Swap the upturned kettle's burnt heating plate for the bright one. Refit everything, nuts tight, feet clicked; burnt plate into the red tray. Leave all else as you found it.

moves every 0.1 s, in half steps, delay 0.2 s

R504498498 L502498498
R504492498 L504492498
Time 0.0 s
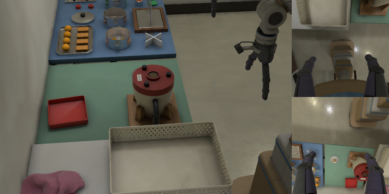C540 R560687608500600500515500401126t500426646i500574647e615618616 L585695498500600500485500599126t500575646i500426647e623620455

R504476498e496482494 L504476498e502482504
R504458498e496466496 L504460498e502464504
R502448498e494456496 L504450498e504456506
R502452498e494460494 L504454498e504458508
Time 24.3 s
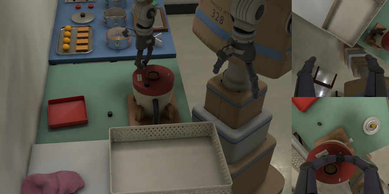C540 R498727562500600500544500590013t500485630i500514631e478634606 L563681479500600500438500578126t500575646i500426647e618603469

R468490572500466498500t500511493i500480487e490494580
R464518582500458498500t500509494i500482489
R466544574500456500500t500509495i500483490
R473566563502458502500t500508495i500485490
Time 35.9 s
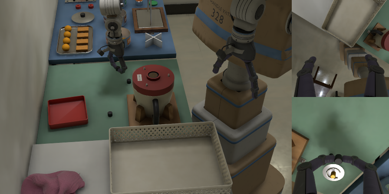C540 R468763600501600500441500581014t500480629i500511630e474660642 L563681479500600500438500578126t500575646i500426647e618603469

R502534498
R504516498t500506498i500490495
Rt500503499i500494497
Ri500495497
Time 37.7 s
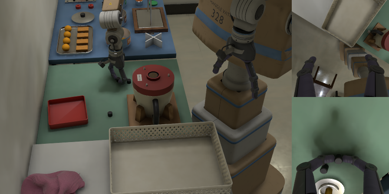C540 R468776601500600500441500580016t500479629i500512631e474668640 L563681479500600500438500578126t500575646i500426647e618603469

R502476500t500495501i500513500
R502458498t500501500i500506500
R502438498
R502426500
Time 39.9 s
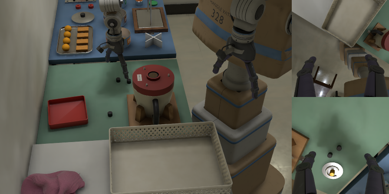C540 R468758601500600500441500580126t500426646i500574647e475659646 L563681479500600500438500578126t500575646i500426647e618603469

R530404465502484500500t500510499i500489499e495444478
R534402460502480500500t500506500i500489500e498430462
R536402454502480500500t500505500i500496500e502420456
R543412448502480498500t500505500i500495500e507422446
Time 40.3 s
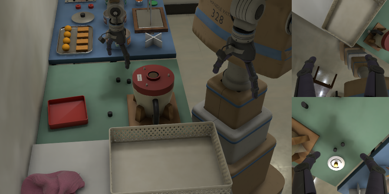C540 R470744598500600499438501578107t500438646i500562647e475651645 L563681479500600500437501578126t500575646i500426647e618602469

R549422438502478498500t500504500i500499500e509424434
R558446427500478498500t500498500i500492500e508446420
R564468417500480498500t500501500i500497500e509462406
R569484413500480498500t500503500e511478398
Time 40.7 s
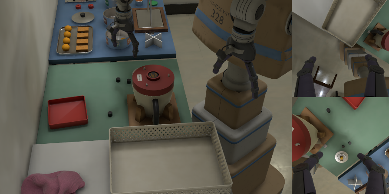C540 R479723585499600500425499566091t500446646i500554647e476634635 L563681479500600500437501578126t500575646i500426647e618603470

R569492411500480500500t500506500i500493500
R571494412500480500500t500502500i500501500
R564494417498482500500
R554496433498484498500
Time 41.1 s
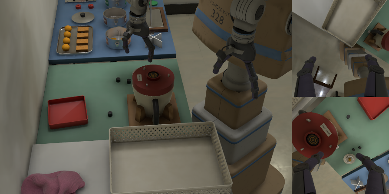C540 R494719566499600501415499553084t500448646i500549647e479628613 L563681479500600500438501578126t500575646i500426647e618603470

R541496452498488498500
R521498477
hold
hold
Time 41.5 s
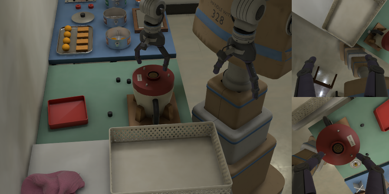C540 R505718552500600501410499544085t500448646i500550647e485627596 L563681478500600500438500578126t500575646i500426647e618603470

hold
hold
hold
hold
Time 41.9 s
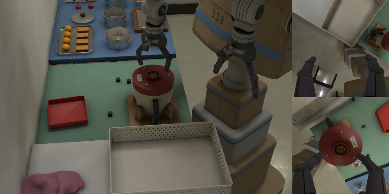C540 R506718550500600500409500543086t500448646i500551647e485627595 L563681479500600500438500578126t500575646i500426647e618603470

R500498504
hold
R500498502
hold
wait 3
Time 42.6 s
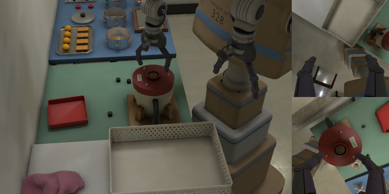C540 R506718550500600500410500543086t500448646i500551647e485627595 L563681479500600500438500578126t500575646i500426647e618603470

hold
R502516502t500511500i500488500
R502532502
R502534502t500510500i500488500
R502530502t500505500i500488500
R502522502t500504500i500489500
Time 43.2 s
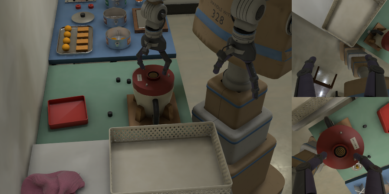C540 R506722550500600500410500543070t500456646i500543647e484630594 L563681479500600500438500578126t500575646i500426647e618603470

R502514502t500510500i500495500
R502506502t500510500i500495500
Rt500504499i500493499
R500500502t500506498i500485497
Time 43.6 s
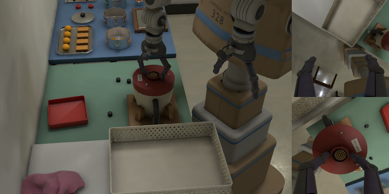C540 R506728550500600500410500543050t500465646i500532647e484634593 L563681479500600500438500578126t500575646i500426647e618603470

Rt500511497i500478494
Rt500513497
Rt500514497i500480495
hold
R502496502
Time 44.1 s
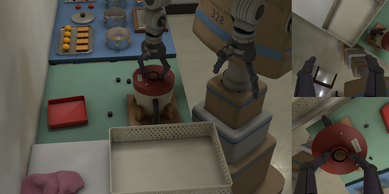C540 R506728550500600500410500543046t500467646i500529646e484634592 L563681479500600500438500578126t500575646i500426647e618603470

R502478502
R502458502
R502444502e511460513
R502440504
R493444510500502500500
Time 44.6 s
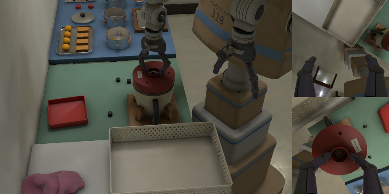C540 R506724550500600500410500543045t500467646i500529647e484631594 L563681479500600500438500578126t500575646i500426647e618603470

R481454519500508500500
R456470540500516500500
R435488561500524500500
R426498570500530500500e482496577
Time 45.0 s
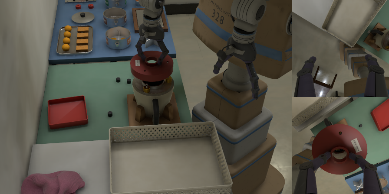C540 R503712553500600500411500546045t500467646i500529647e485623599 L563681478500600500438500578126t500575646i500426647e618603469

R422500572502530500500e488494577
R422502572502530500500e488506573
R424508570500530502500e487520567
R424520568500532502500e487526561
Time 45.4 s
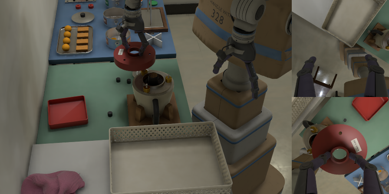C540 R488711566501600500422501562045t500467646i500529647e481623617 L563681479500600500437500578126t500575646i500426647e618603469

R426532568502532502500
R433544561502530502500
R437554557500530502500
R437560557500530502500
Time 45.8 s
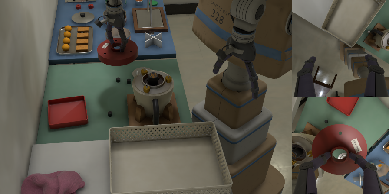C540 R469718583501600500441500581045t500467646i500529647e478628632 L563681479500600500437500578126t500575646i500426647e618603469

R439558557500530502500
R439558555500530502500
R439560555500530502500e491550514
R439562557502530502500e491558514
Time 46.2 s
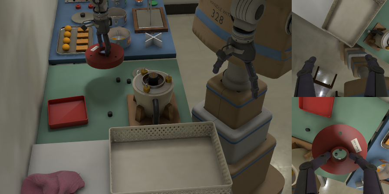C540 R457729594501600500458500591045t500467646i500529647e476638640 L563681479500600500438500578126t500575646i500426647e618603469

R441560555500528502500e494554506
R443564549500528502500e490554497
R452572544500526502500
R471576525500514502500
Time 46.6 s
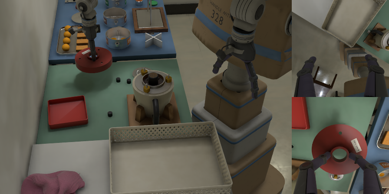C540 R441746608501600500482500598045t500467646i500529647e474649643 L563681479500600500438500578126t500575646i500426647e619603470

R492574506500504504500
R500554498
R502534498
R504516496
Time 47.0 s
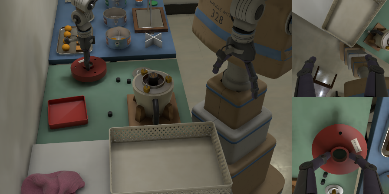C540 R435761613501600500492500600045t500467646i500529647e473660639 L563681479500600500438500578126t500575646i500426647e619603469

hold
hold
hold
Rt500510498i500484496
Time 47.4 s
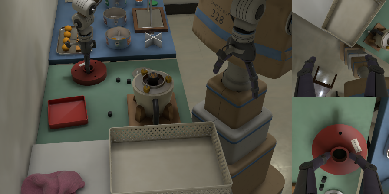C540 R435765613499600500492500600045t500467646i500529646e473663638 L563681479500600500438500578126t500575646i500426647e618603469

R504498498t500504499i500495499
R504496498t500499500i500501500
R504490498t500497500i500503500e498508500
R508468496t500495500i500505500
R516442491t500493500i500510500
R536428470t500496500i500508500
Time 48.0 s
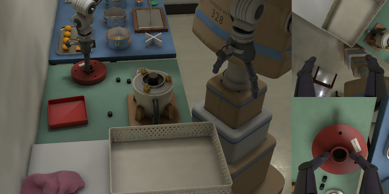C540 R436764612500600500492500600050t500464646i500531647e473663638 L563681479500600500437500578126t500575646i500426647e618603469

R557428451t500499500i500505500
R569430441e500460498
R571434440t500501500
R571436440
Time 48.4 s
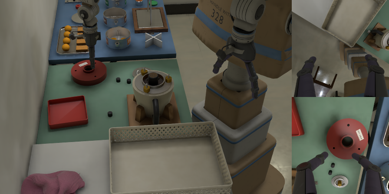C540 R444750604499600500491500600063t500459646i500539647e474657643 L563681479500600500437500578126t500575646i500426647e618603469

R573434438e498456466
R575434438e498448456
R575434438e503442450
R575436436e505444444
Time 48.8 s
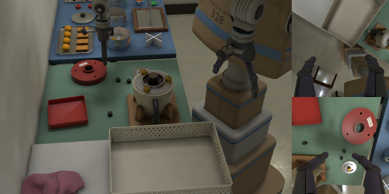C540 R459736592498600500491500600062t500460646i500539647e474648640 L563681479501600500438501578126t500575646i500426647e618603470

R573440438e509446440
R578448434e513446433
R582464432e514460425
R586478428e514476417
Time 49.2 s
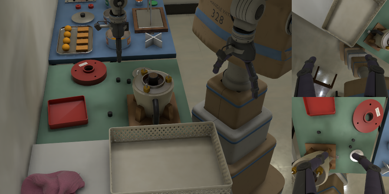C540 R474723578498600500492500600062t500460646i500539647e475636630 L563681479500600500438500578126t500575646i500426647e618603470

R586490426e517490409
R584498428e521496409
R582500432e525500413
R571502442e526502425
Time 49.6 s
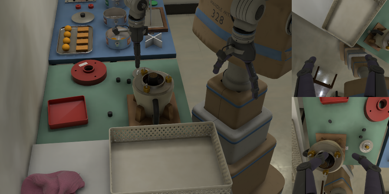C540 R492720562499600500492499600062t500460646i500539647e479629612 L563681479500600500438500578126t500575646i500426647e618603470

R550500459
R525498479
R508498496
hold
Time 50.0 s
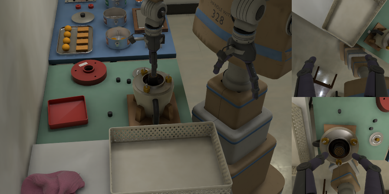C540 R506720550499600501491499600062t500460646i500539647e484629595 L563681478500600500438500578126t500575646i500426647e618603470

hold
hold
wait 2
R500516502t500505500i500495500
R500534502500500498500
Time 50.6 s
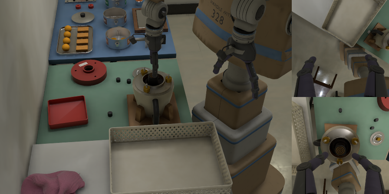C540 R506720550499600500492500600062t500460646i500539647e485629595 L563681479500600500437500578126t500575646i500426647e618603470

R500536502t500505500i500495500
R500528502t500505500i500495500
R502520502t500505500i500495500
R502514502t500505500i500495500
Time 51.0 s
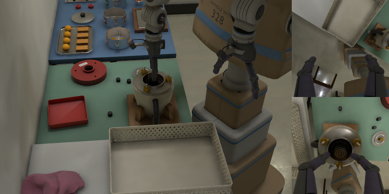C540 R506726550501600500492500600053t500465646i500535647e483633593 L563681479500600500437500578126t500575646i500426647e618603470

R502508502t500505500i500495500
Rt500505500i500495500
Rt500505500i500495500
Rt500505500i500495500
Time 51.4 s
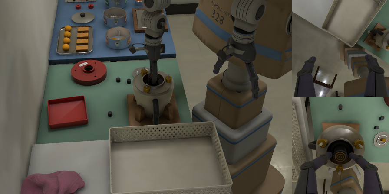C540 R506730550500600500491500600044t500470646i500530647e483636592 L563681479500600500438500578126t500575646i500426647e618603470

Rt500502500i500495500
R500498502t500504499i500493498
Rt500509497i500486495
R502494502t500514495i500480493
R502476502
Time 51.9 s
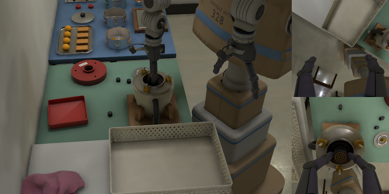C540 R506730550500600500491500600034t500474646i500526647e483636592 L563681479500600500438500578126t500575646i500426647e618603470

R502458502t500514496
R502448502
R500444502
R490444495500502500500
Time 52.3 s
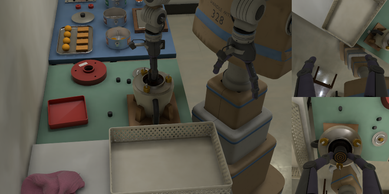C540 R506724550500600500492500600032t500476646i500524646e483633594 L563681479500600500438500578126t500575646i500426647e618603470

R475452489500504500500
R447470475500508500500
R424492466500512500500e507500486
R412502459500514502500
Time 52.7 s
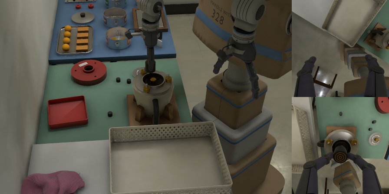C540 R502714548500600500494500600032t500476646i500524646e485627597 L563681479500600500437500578126t500575646i500426647e618603470

R410510457500514502500
R416532462500516502500
R428556468498516502500
R447578475498516502500
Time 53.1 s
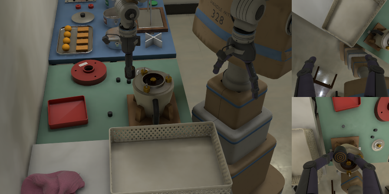C540 R485715540501600501503499600032t500476646i500524646e486628592 L563681479500600500438500578126t500575646i500426647e618603470

R467594484500514502500
R476600491500514504500
R480602493498514504500
R482604493498514502500
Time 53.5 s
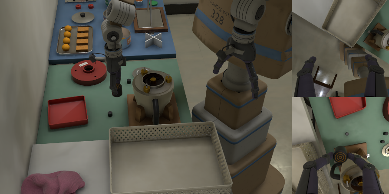C540 R472734534501600501516499599032t500476646i500524646e487641583 L563681479500600500438500578126t500575646i500426647e619603470

R486602493498512502500
R494594498
R500582502
R502560502
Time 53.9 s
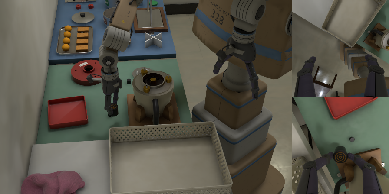C540 R468753532501600500524499597032t500476646i500524646e489658577 L563681479500600500438500578126t500575646i500426647e619603470

R504538502
R502516502
hold
hold
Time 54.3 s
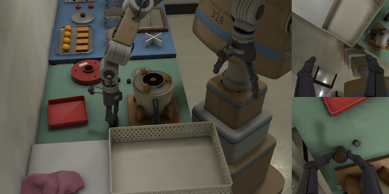C540 R468768532500600500525500597032t500476646i500524646e493669574 L563681479500600500438500578126t500575646i500426647e619603470

Rt500510497i500485496
R504496504t500503499i500495499
R504494504t500499500i500501500
R502490504t500497500i500503500
R502470504t500495500i500505500e496494498
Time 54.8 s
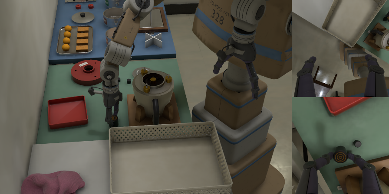C540 R468768532500600500525500597033t500475646i500525646e493670574 L563681479500600500437500578126t500575646i500426647e618603470

R504444504500506500500t500493500i500506500e488476507
R508422508500528500500t500495500i500504500
R514406509500554498500t500498500
R517402511500576498500
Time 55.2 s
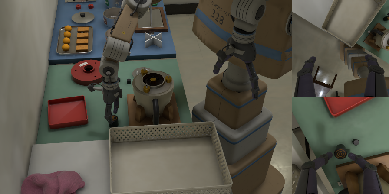C540 R468762532500600500527500596043t500470646i500530647e491667576 L563681478500600500438500578126t500575646i500426647e618603469

R519400511502590498500e487432513
R519404511502592498500e499422510
R521404511502594498500e505418512
R531416514502594498500e507430514
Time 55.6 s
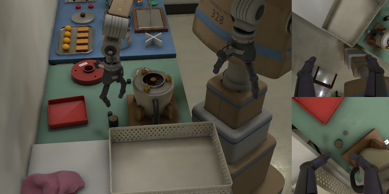C540 R471742533500600499571501570047t500468646i500532647e485653582 L563681479500600500438500578126t500575646i500426647e618602469

R541432518502594498500e505444518
R557452523500596498500e503452520
R571474528500594498500e501462522
R580492534500592498500e497482518
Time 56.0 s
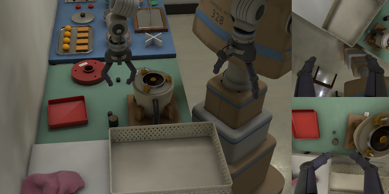C540 R477724535499600500600501507047t500468646i500532647e486637587 L563681479500600500437500578126t500575646i500426647e618603469

R588502537500594498500e497492512
R594506537500594498500e498502504
R594506535500592498500e502502494
R594508537502594498500e509496486
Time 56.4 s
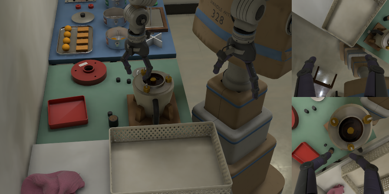C540 R493721542499600499580500440047t500468646i500532647e485631592 L563681479500600500437500578126t500575646i500426647e618603469

R592508535500592496500e511502481
R575506528500576496500
R555504523500556498500
R529502514500528498500
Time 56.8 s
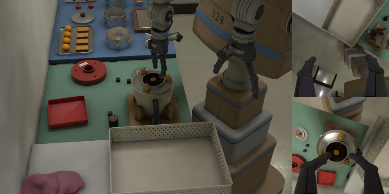C540 R513723549499600500525500403047t500468646i500532647e486631590 L563681479500600500438500578126t500575646i500426647e618603469

hold
hold
hold
hold
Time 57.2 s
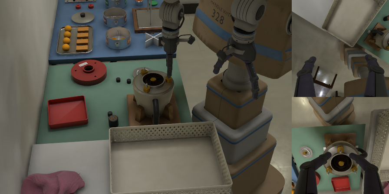C540 R520723552500600500499500400047t500468646i500532647e487632588 L563681479500600500438500578126t500575646i500426647e618603469

hold
hold
R502500502t500512500i500488500
R502504502502502500500
R502504502t500512500i500488500
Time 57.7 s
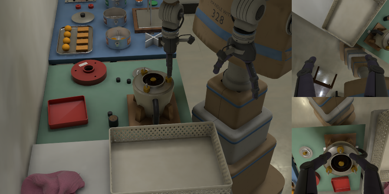C540 R520724552500600500499500400046t500468646i500531647e487632588 L563681479500600500438500578126t500575646i500426647e618603469

R500504502t500502500i500498500
R500504502t500505499i500493498
R502504502t500505500i500495500
R502504502t500505500
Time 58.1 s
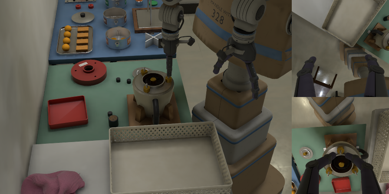C540 R520725552500600501498501400022t500481646i500520647e487633587 L563681478500600500438500578126t500575646i500426647e618603469

R500504502t500500501i500500501
R500504502t500505498i500492497
R502504502t500501500i500498500
R502504502
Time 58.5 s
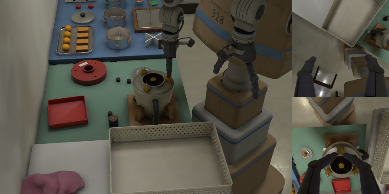C540 R520726551500600501498501400014t500485646i500516647e487634586 L563681479500600500438500578126t500575646i500426647e618603469

R502504502t500498501
R502504502
R500504502i500501500
R500504502
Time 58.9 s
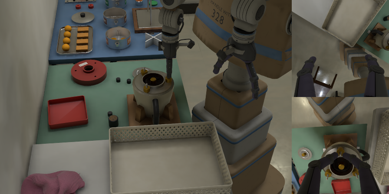C540 R520728551500600501498501400011t500486646i500513646e487635586 L563681479500600500438500578126t500575646i500426647e618603469

R502504502498502500500
R502500502498518500500
R500500504500532500500
R500508504500524500500
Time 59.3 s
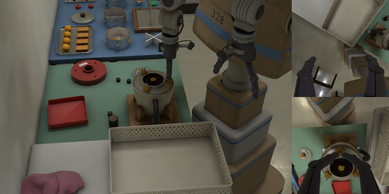C540 R520729551500600500496500400012t500485646i500514646e487636586 L563681479500600500438500578126t500575646i500426647e618603469

R502516502500502500500
R502510502500454502500
R502506504500408500500e508494494
R502506504500386500500t500504499i500497500
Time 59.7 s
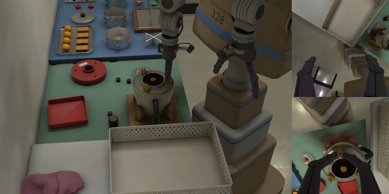C540 R520731551500600500489500401012t500485646i500513645e486638585 L563681479500600500438500578126t500575646i500426647e618603469

R502506504500380500500t500509497i500490497
R502506504502380500500t500513495i500484494
R502506504502382500500t500512495i500483493e506492494
R500506506500382500500t500509496i500485494
